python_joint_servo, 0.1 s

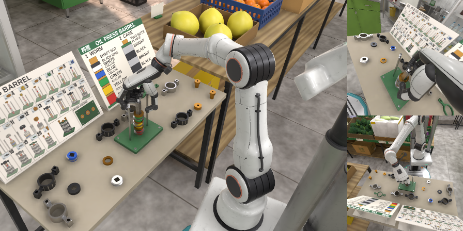R joints 37 13 104 21 75 -94, 538 -170 133, -15 24 -96, 92 38 -5, 31, tips 23 30 158, 23 103 159, 9 62 105, -14 57 93, -31 56 84. Torso joints 406. Base. Camera 73 635 959, 27 -69 -67, -91 -41 6
arm.servo_j([0.644, 0.221, 1.813, 0.362, 1.313, -1.641])
arm.gripper.move(0.031)
arm.move_thumb(0.023, 0.030, 0.158)
arm.move_index(0.023, 0.103, 0.159)
arm.move_middle(0.009, 0.062, 0.105)
arm.move_ring(-0.014, 0.057, 0.093)
arm.move_little(-0.031, 0.056, 0.084)
torso.move(0.406)
base.move(0.000, 0.000, 0.000)

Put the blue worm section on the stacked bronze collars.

arm.servo_j([0.641, 0.186, 1.752, 0.301, 1.401, -1.601])
arm.move_index(0.023, 0.102, 0.159)
arm.move_middle(0.009, 0.062, 0.104)
arm.move_little(-0.030, 0.055, 0.084)
